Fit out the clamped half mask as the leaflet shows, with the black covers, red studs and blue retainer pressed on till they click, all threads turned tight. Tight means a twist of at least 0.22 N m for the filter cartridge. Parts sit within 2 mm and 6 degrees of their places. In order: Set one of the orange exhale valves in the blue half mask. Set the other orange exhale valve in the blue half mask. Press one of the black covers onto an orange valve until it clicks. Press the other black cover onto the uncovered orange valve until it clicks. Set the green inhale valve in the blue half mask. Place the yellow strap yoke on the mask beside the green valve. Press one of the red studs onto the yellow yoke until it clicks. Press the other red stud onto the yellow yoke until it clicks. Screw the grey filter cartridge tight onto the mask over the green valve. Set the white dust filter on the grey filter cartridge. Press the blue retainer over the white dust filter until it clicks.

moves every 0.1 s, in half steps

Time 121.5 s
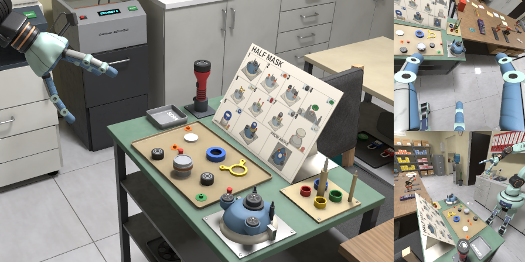C531 R448621499575566505505501400142t500418647i571541647m429541647e316569507

hold
B504498498
B514493491
B527486483
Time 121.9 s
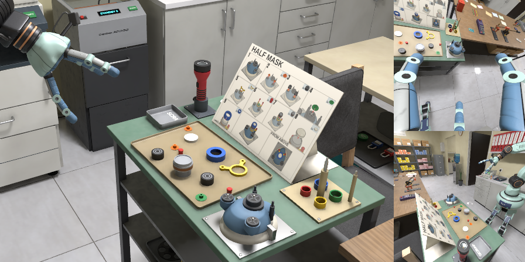C531 R450621498575566503504501400142t500418647i571541647m429541647e318569509

B538480476
B547476470
B551473467
B552472467
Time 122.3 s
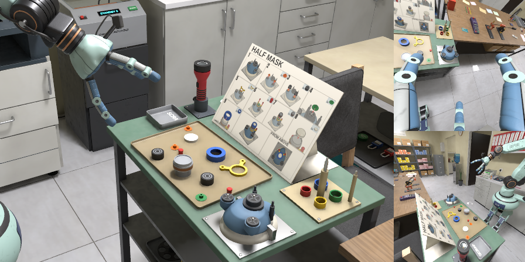C531 R471621496575566497496501400142t500418647i571541647m429541647e340569517

B549474468
B542478473
B532483479
B520490487
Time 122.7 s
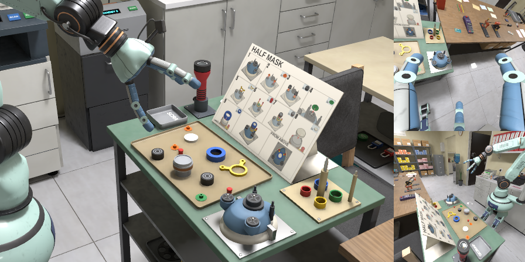C531 R493622490574566491487501401142t500418647i571541647m429541647e362568523

hold
hold
hold
hold
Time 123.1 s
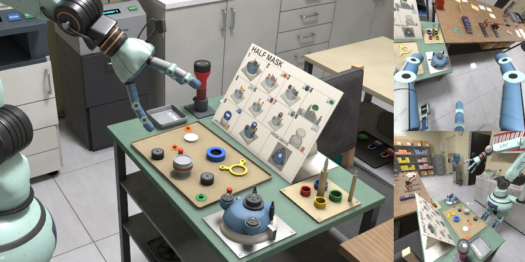C531 R492621490574566491487501401142t500418647i571541647m429541647e364569523

hold
hold
hold
R499500502498498499500t500501500i499500500m501500500
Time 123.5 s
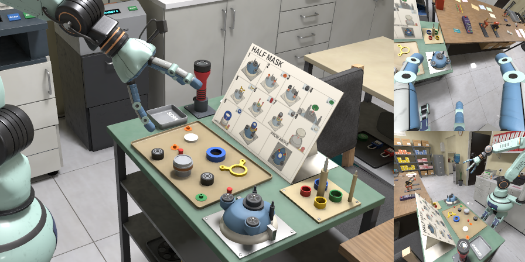C531 R492621490574566490487501401142t500418647i571541647m429541647e364569523

R499502515492488499500t500512500i490494500m510494500
R498506529485478499500
R498508540482470498500t500510499i491495499m509495499
R499508544478466496500t500507499i491495499m509495499
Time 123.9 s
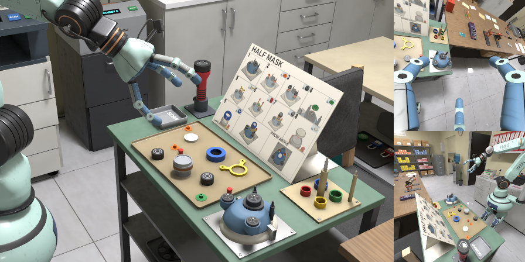C531 R492623497577564496504489401121t500431647i559534647m441534647e362569522

R498510546478464496500t500506500i490495500m510494500
R496512545478464496500t500505500i490494500m510494500
R498512546478464496500t500506500i489494500m511494500
R498512546478464496500t500507500i490494500m510494500
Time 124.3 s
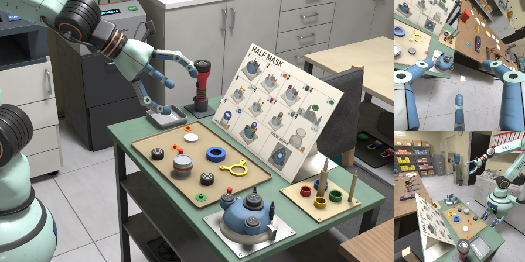C531 R492625507578562506529472409097t500439646i547527647m453527647e359569518

R500514547478464496500t500508500i490494500m510494500
R500514547478464496500t500509500i490494500m510494500
R498516546477464498500t500509500i490494500m510494500
R499518544479466499500t500509500i490494500m510494500
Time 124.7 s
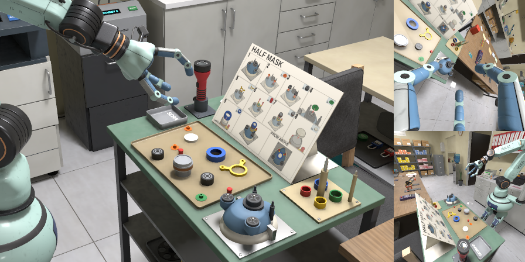C531 R492628517577562516551456426071t500450646i535520647m465520647e360568514

R498518546478464496500t500511500i490494500m510494500
R498518546478464496500t500512500i489494500m511494500
R498518546478466496500t500512500i489494500m511494500
R501520545480466497500t500512500i489494500m511494500
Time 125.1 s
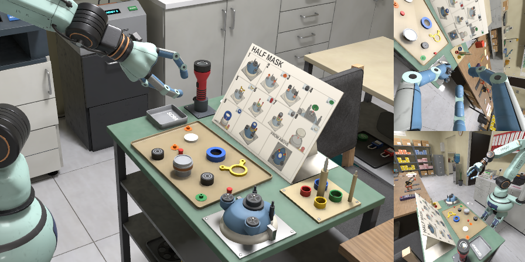C531 R491633527573564525566444450043t500464647i523513647m477513647e362567509

R500522547477464498500t500512500i495497500m505497500
R500520547477464498500t500512500i496497500m504498500
R498520546480464497500t500504500i498499499m502499499
R498524548480464497500t500502498i493496497m507496497
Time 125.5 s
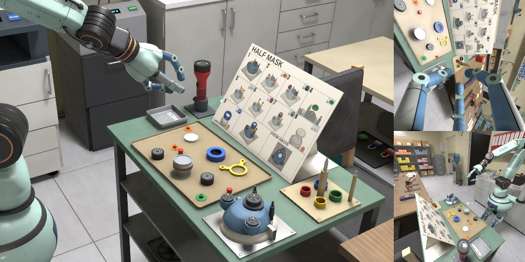C531 R491638537566567533574437479027t500476647i517510646m483510646e368565506

R500524549478464496500t500505500i499500500m501499500
R500524547478466496500t500504499i498499499m502499499
R498526546478466496500t500506499i495497498m505497498
R498528548478464496500t500501501i502501501m498501501
